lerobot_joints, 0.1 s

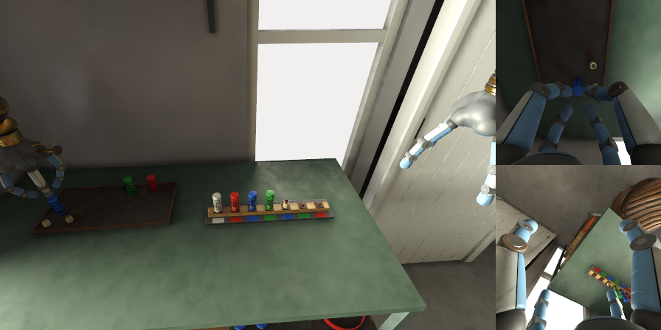R joints 70 104 -75 100 107 -101 -56, 628 -439 313, 0 0 -100, 0 100 0, 195, tips 0 -110 179, 109 0 179, 0 109 179, -109 0 179. L joints 78 87 -82 76 86 -97 52, 627 728 129, 0 -1 -100, -58 -82 0, 40, tips 0 29 179, 30 0 179, 0 -30 179, -29 0 179. Torso joints 255. Base. Camera 122 10 663, 79 8 -61, 10 -99 0
{"right_j1.pos": 69.7, "right_j2.pos": 104.3, "right_j3.pos": -75.3, "right_j4.pos": 100.0, "right_j5.pos": 106.9, "right_j6.pos": -101.4, "right_j7.pos": -56.1, "right_grip.pos": 100, "right_thumb_x.pos": 0.0, "right_thumb_y.pos": -109.6, "right_thumb_z.pos": 178.9, "right_index_x.pos": 109.4, "right_index_y.pos": 0.0, "right_index_z.pos": 179.0, "right_middle_x.pos": 0.0, "right_middle_y.pos": 109.4, "right_middle_z.pos": 179.0, "right_ring_x.pos": -109.4, "right_ring_y.pos": 0.0, "right_ring_z.pos": 179.0, "left_j1.pos": 77.9, "left_j2.pos": 87.3, "left_j3.pos": -82.0, "left_j4.pos": 75.8, "left_j5.pos": 85.6, "left_j6.pos": -96.9, "left_j7.pos": 52.3, "left_grip.pos": 20, "left_thumb_x.pos": 0.0, "left_thumb_y.pos": 29.5, "left_thumb_z.pos": 178.9, "left_index_x.pos": 29.7, "left_index_y.pos": 0.1, "left_index_z.pos": 178.8, "left_middle_x.pos": 0.2, "left_middle_y.pos": -29.7, "left_middle_z.pos": 178.7, "left_ring_x.pos": -29.3, "left_ring_y.pos": 0.2, "left_ring_z.pos": 178.6, "t1.pos": 255.0, "forward.pos": 0.0, "left.pos": 0.0, "turn_left.pos": 0.0}

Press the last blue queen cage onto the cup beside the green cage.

{"right_j1.pos": 69.7, "right_j2.pos": 104.3, "right_j3.pos": -75.3, "right_j4.pos": 100.0, "right_j5.pos": 106.9, "right_j6.pos": -101.4, "right_j7.pos": -56.1, "right_grip.pos": 100, "right_thumb_x.pos": 0.0, "right_thumb_y.pos": -109.6, "right_thumb_z.pos": 178.9, "right_index_x.pos": 109.4, "right_index_y.pos": 0.0, "right_index_z.pos": 179.0, "right_middle_x.pos": 0.0, "right_middle_y.pos": 109.4, "right_middle_z.pos": 179.0, "right_ring_x.pos": -109.4, "right_ring_y.pos": 0.0, "right_ring_z.pos": 179.0, "left_j1.pos": 77.8, "left_j2.pos": 87.3, "left_j3.pos": -81.9, "left_j4.pos": 75.9, "left_j5.pos": 85.6, "left_j6.pos": -97.0, "left_j7.pos": 52.5, "left_grip.pos": 20, "left_thumb_x.pos": 0.0, "left_thumb_y.pos": 29.6, "left_thumb_z.pos": 178.9, "left_index_x.pos": 29.8, "left_index_y.pos": 0.1, "left_index_z.pos": 178.7, "left_middle_x.pos": 0.2, "left_middle_y.pos": -29.8, "left_middle_z.pos": 178.7, "left_ring_x.pos": -29.4, "left_ring_y.pos": 0.2, "left_ring_z.pos": 178.5, "t1.pos": 255.0, "forward.pos": 0.0, "left.pos": 0.0, "turn_left.pos": 0.0}
